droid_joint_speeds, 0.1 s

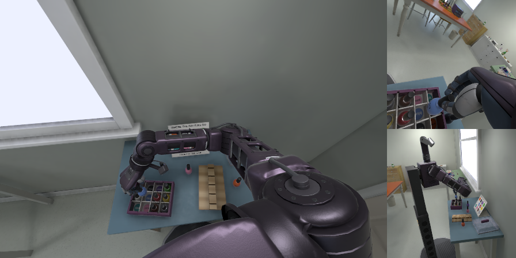R joints 46 24 -71 109 72 -68 -33, 342 71 171, 0 0 -100, -26 96 0, 9, tips 13 29 104, 19 51 105, 5 51 105, -9 36 47, -18 35 43. Torso joints 806. Base. Camera 118 -35 719, 54 -28 -80, -46 -89 0

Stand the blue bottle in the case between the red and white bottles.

[0.00, -0.01, 0.00, -0.04, 0.00, 0.01, -0.03, 1.00, -0.005, -0.018, 0.005, 0.000, 0.000, 0.000, 0.000, 0.000, 0.000, 0.000, 0.000, 0.000, 0.000, 0.000, 0.000, 0.000, 0.000, 0.000, 0.00]
